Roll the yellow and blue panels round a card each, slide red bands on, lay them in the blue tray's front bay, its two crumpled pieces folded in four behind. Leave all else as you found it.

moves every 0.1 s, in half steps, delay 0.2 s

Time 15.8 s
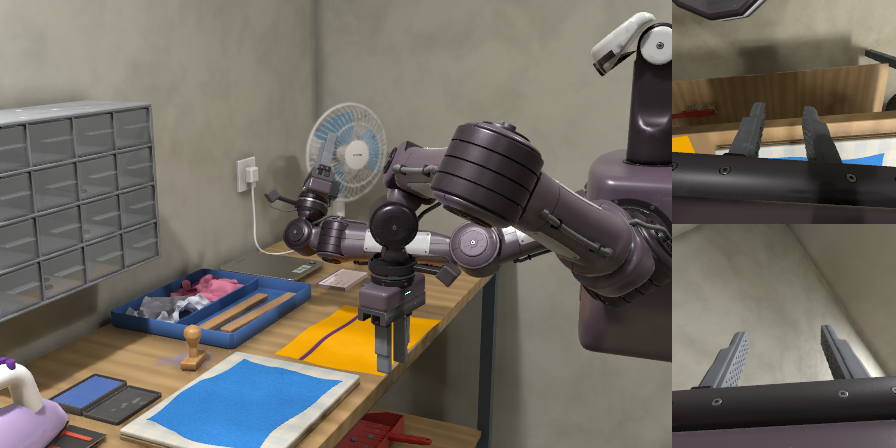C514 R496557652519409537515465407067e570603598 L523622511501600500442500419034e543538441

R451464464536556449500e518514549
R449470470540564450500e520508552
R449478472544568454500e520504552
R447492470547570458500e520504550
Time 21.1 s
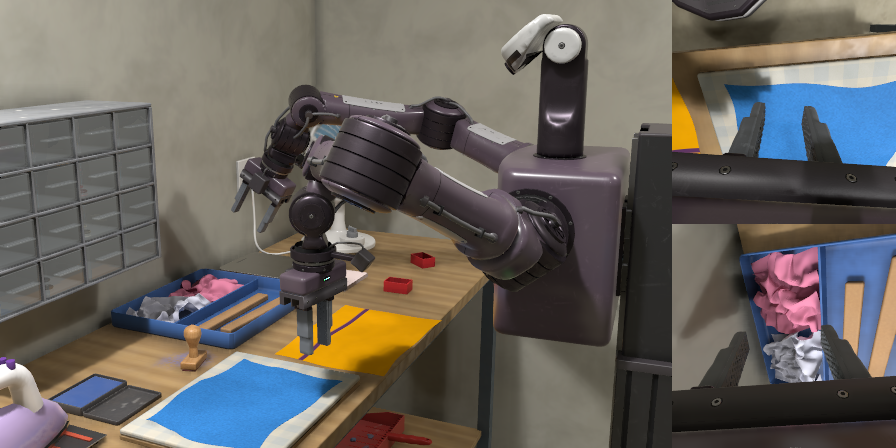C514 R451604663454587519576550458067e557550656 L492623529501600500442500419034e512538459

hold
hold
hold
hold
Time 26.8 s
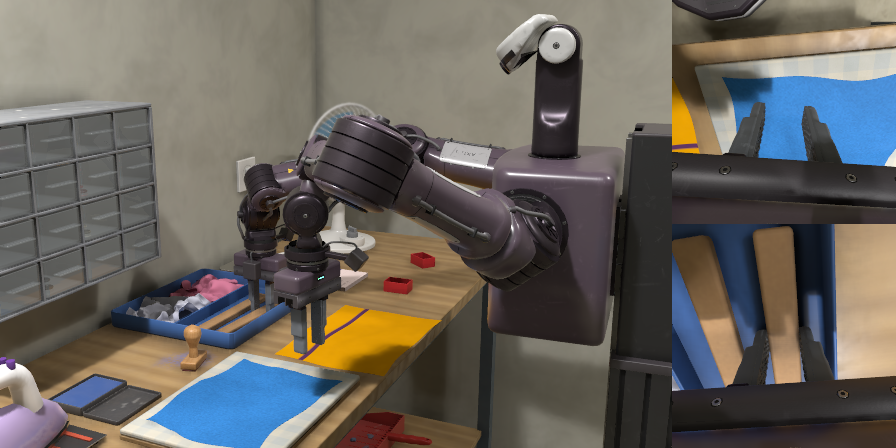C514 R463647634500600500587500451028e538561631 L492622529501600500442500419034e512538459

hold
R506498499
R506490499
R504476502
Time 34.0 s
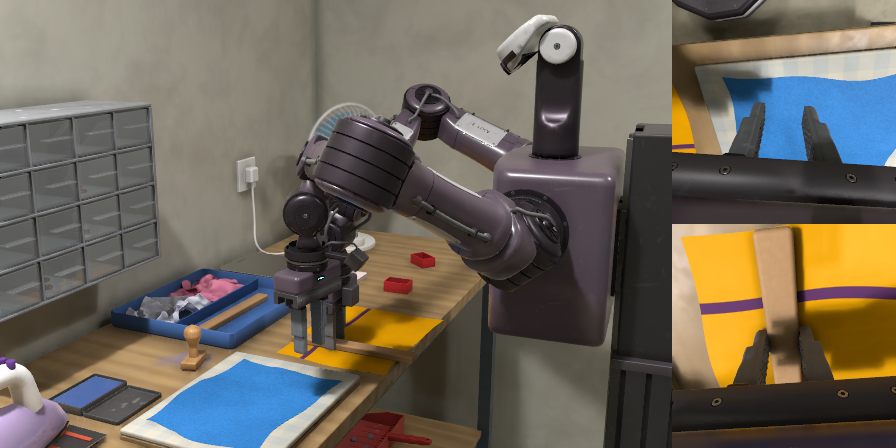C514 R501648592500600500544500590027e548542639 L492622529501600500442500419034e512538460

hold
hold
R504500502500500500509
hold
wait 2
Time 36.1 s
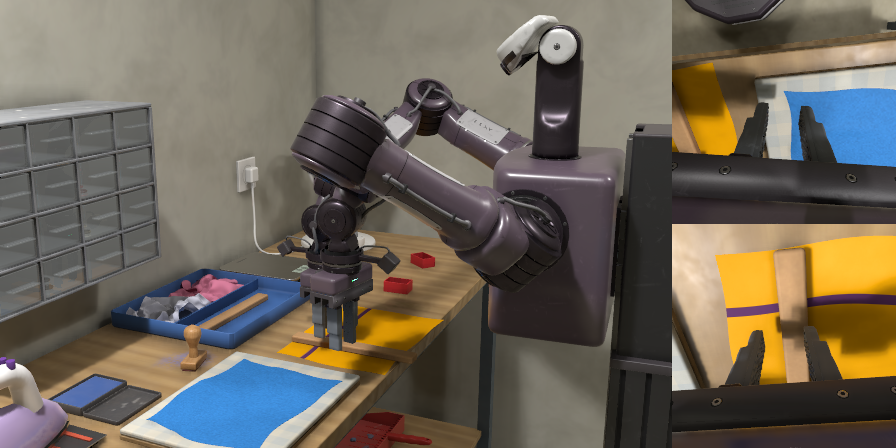C514 R494641591500600500544500590035e547540634 L507630549500600500440500420028e503534482

R467496493 L532524547e457558556
R471498492500498500497 L528526546500500500497e440610549
R473500492 L526530544e444636551
R480498496500500502497 L519528537500502500500e468602547
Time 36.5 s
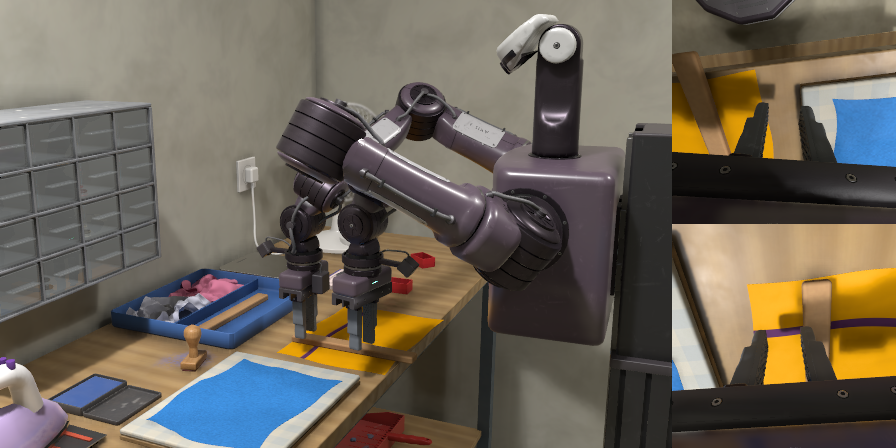C514 R486641589501600500544500590027e543542628 L515635561500600500439500421025e494546495

R490498499 L514520525e487554531
R498498500 L509510515e495520516
hold
R500498500
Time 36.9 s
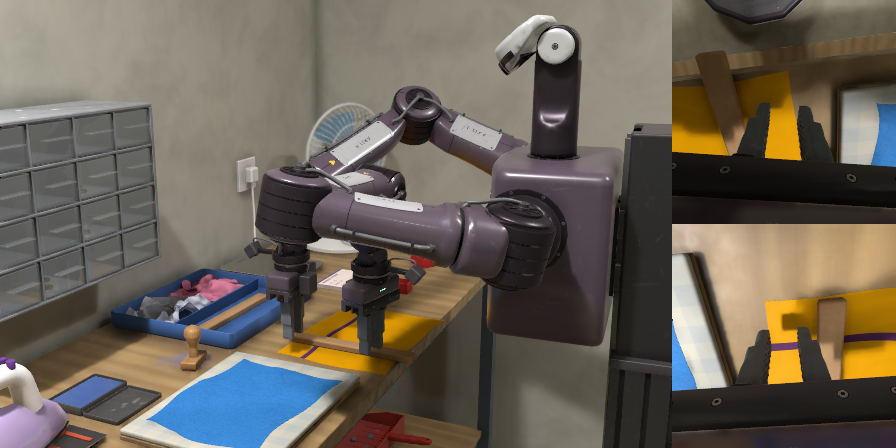C514 R482641588500600500543500590024e542542625 L518640568500600500438500421025e490560502

hold
hold
hold
R504506500 L504506500
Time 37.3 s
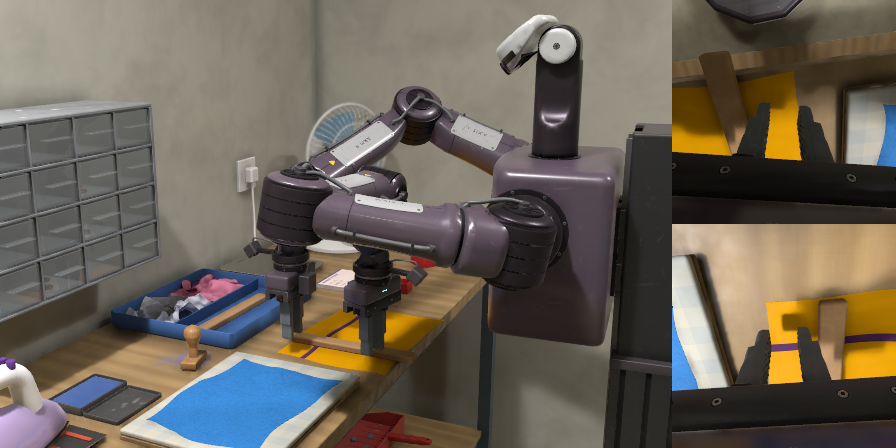C514 R481641588500600500543500590024e542543625 L518641568500600500438500421025e490560502

R504514500 L504514500500500500497
R502524500 L504524500
R502530502 L506530501e494534504
R504526502 L506526501
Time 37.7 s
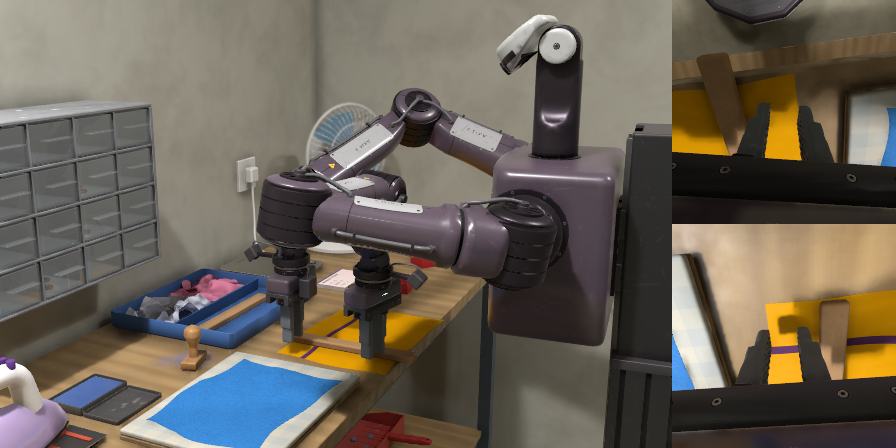C514 R481644588500600500543500590024e541544625 L519644568500600500438500421025e490562503

R502516500 L504518500
R502508500 L504508500
R504502500
hold
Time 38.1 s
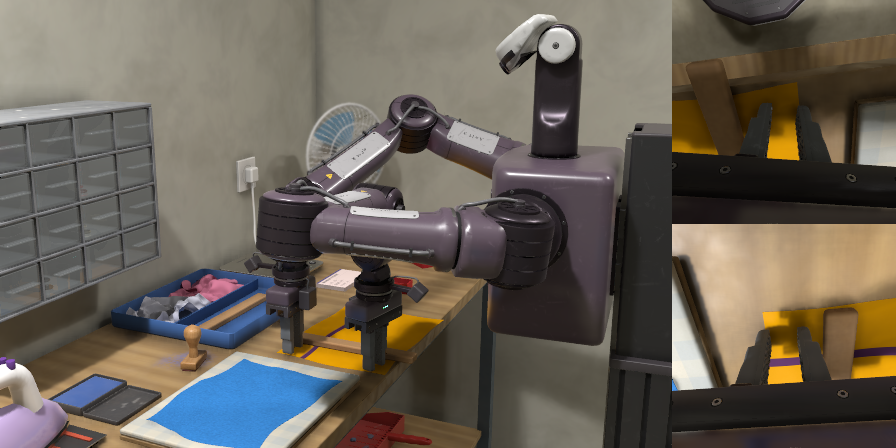C514 R481649588500600500543500590024e540547625 L519648568500600500438500421022e489566504

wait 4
R502500500 L502500500
L502502500
R502502500
hold
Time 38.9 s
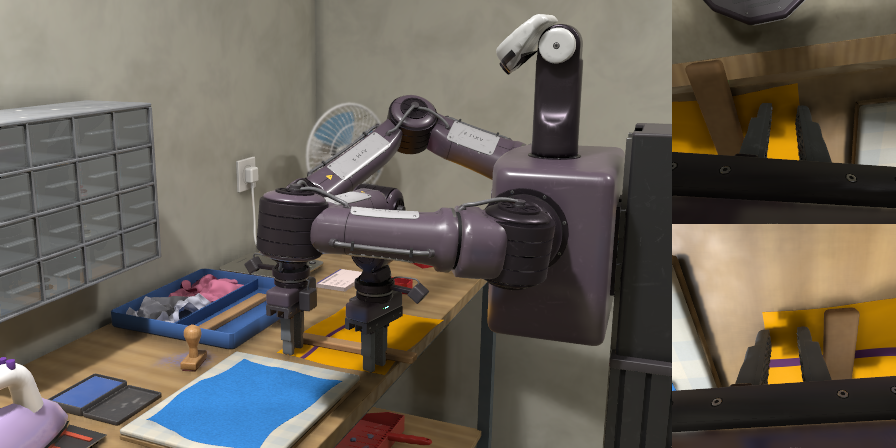C514 R482649588500600500543500590024e540547625 L519649568500600500438500421022e489567504

L502502500
R502500500500500500497
R502502500
R504502502500500500495 L502500502500498500495
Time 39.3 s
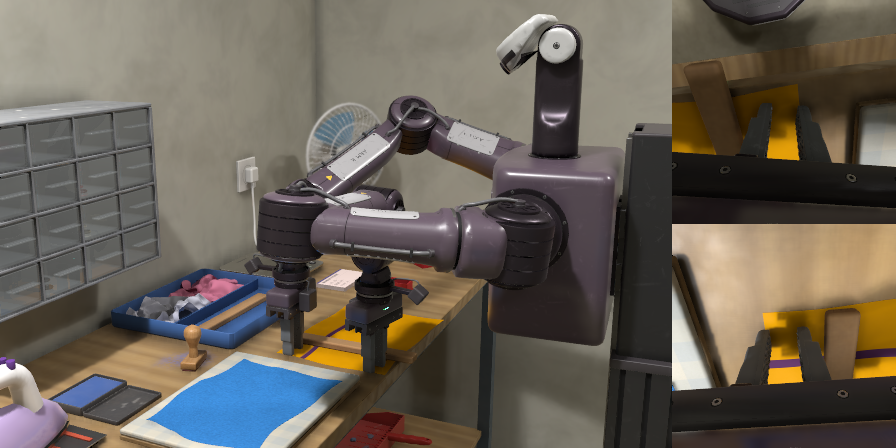C514 R481649588500600500543500590024e540547625 L519649568500600500438500421022e489567504

L502502500
R502502500500500500495 L502502500
hold
R502502500500500500495
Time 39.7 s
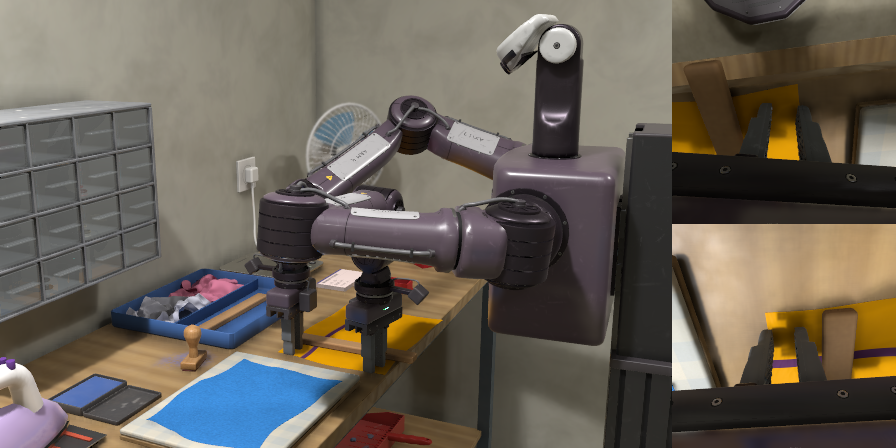C514 R482649588500600500543500590015e540547625 L519649568500600500439500421022e489567504

L502502500500500500495
R502502502500500500497
L502502500500500500496
R502502500500500500497
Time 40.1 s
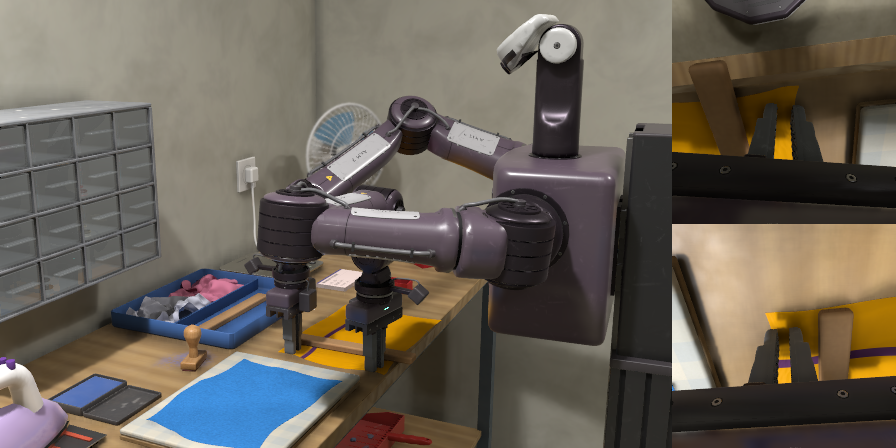C514 R482649588500600500543500590004e540547625 L519649568500600500439500421013e489567504

L502504500500502500497
hold
R504502502 L502502500
hold
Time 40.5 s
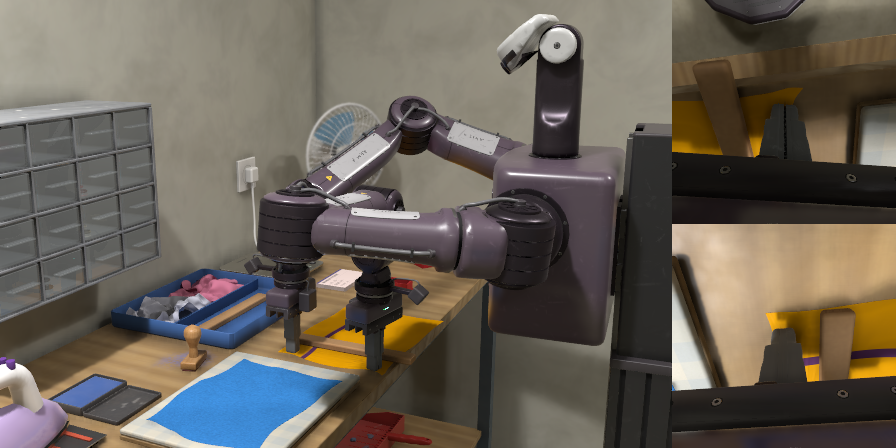C514 R481649588500600500543500590000e540547625 L519649568500600501438500421000e489567503

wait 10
R502504500
hold
hold
R504502502 L502504500
hold
R502502500 L502502500
hold
hold
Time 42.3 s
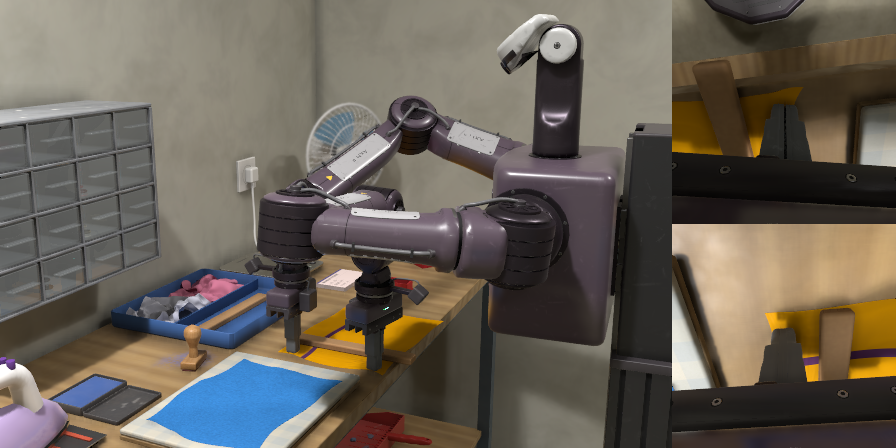C514 R482649588500600500543500590000e540547625 L519649568500600501438500421000e489567504

hold
hold
hold
hold
hold
hold
L502504500
hold
L502502500
hold
hold
hold
hold
hold
hold
L502504500
hold
L502502500
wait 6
L502504500
hold
L502502500
hold
hold
R502496502 L502498500
R504492502 L502494502
R504486502498500500500 L502488502e504484506
R504484502 L504484504498502502500e501484506
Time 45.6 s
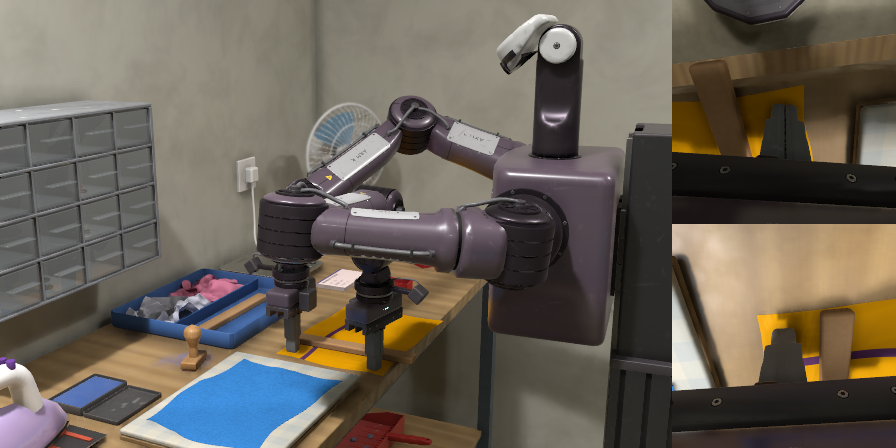C514 R482648588500600500543500590000e540547625 L519649568500600500438500421000e489567504

R504486504 L504484504e501490506
R502492502 Le500494502
hold
hold
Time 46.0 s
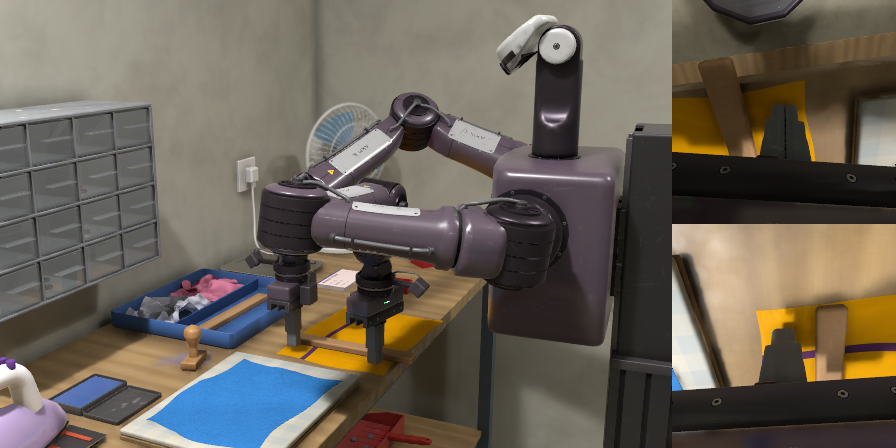C514 R482646589500600500543500590000e541546626 L519646569499600500438499422000e490564505

R504492504500502500510 L500494500500504500507
R507482509500504500517 L496488498500508500518e504480496
R510470521500508500500 L490480499500516500500e505464490
R515460531500512500526 L486474497500524500525e509454487
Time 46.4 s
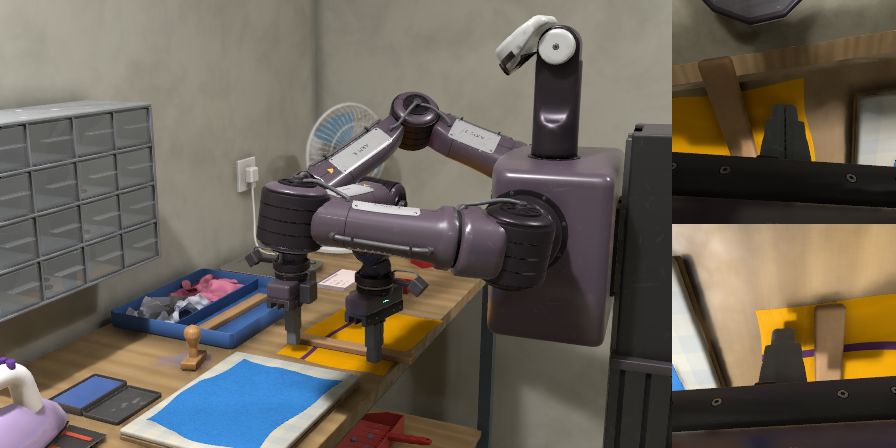C514 R482644589500600500545500589000e542545627 L518645569500600500435499424000e490562504

R524458544500518500500 L484478499500530500500e511452489
R535462557502524500513 L484486501500534500504e511456493
R540468565500526500500 L486494503500536500500e512462497
R544474569500528500507 L486498505500534500504e512464501
